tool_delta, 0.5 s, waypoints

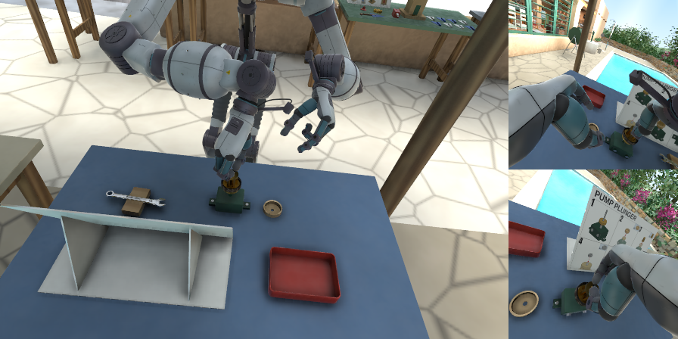R -1 579 577, -1 100 0, -53 0 -85, 0, tips 24 42 133, 27 71 135, 9 54 86. L 168 512 665, -65 64 -40, -52 1 86, 36, tips 21 -19 153, 21 -97 154, 8 -54 93. Camera 716, 7 69 72, 99 -10 0

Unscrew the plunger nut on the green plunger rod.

R500500500500500400500t501507497i501494498m500501493 L500500500501500499500t500500500i500500500m500500500
